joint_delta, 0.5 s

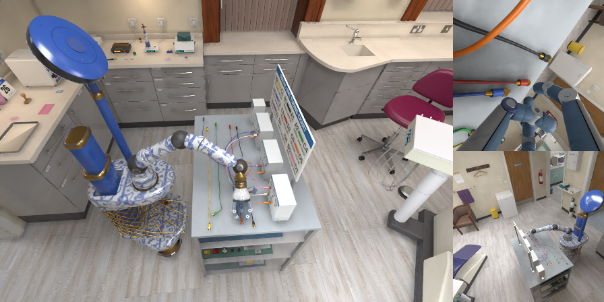R joints -1 48 -32 64 -23 59 81, 619 -334 935, 0 -71 -71, 1 -71 71, 26, tips 0 29 102, 15 9 147, -15 8 147. Torso joints 410. Base. Camera 496 -793 1968, 6 65 -75, 100 -7 2

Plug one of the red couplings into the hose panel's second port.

R499523498504503486522499t500500500i500500500 B500500500
